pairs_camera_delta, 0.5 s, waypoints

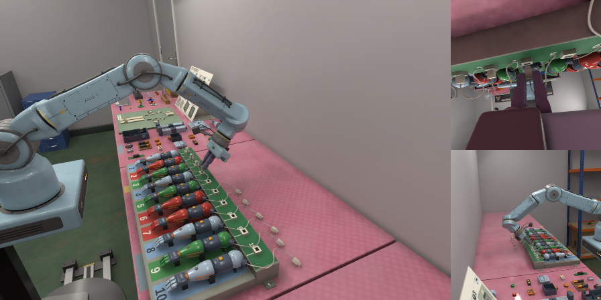R -75 48 909, -57 81 10, 41 39 -83, 11. Base. Camera 492, -3 -90 -44

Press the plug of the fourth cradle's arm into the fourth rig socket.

position x=-3 y=+9 z=+3 grip=-11 | base forward=+0 left=+0 turn_left=+0.0
